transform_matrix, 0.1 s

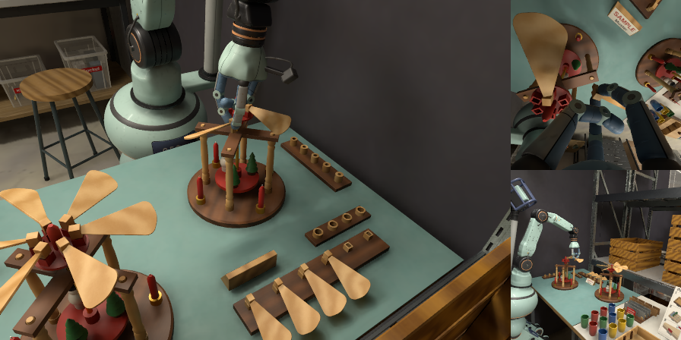R 421 0 1071, 0 -16 -99, 6 -98 16, 20, tips 0 29 102, 12 5 148, -11 5 148. Base. Camera 958 -308 1432, -65 44 -62, 53 84 4
matrix: 0.998 0.060 -0.002 0.421 0.059 -0.985 -0.165 0.000 -0.012 0.164 -0.986 1.071; gripper: 0.020; thumb: 0.000 0.029 0.102; index: 0.012 0.005 0.148; middle: -0.011 0.005 0.148
base: 0.000 0.000 0.000

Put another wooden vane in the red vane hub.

matrix: 0.993 -0.111 -0.030 0.380 -0.115 -0.974 -0.193 0.018 -0.008 0.195 -0.981 1.093; gripper: 0.005; index: -0.002 0.003 0.141; middle: 0.002 0.003 0.142
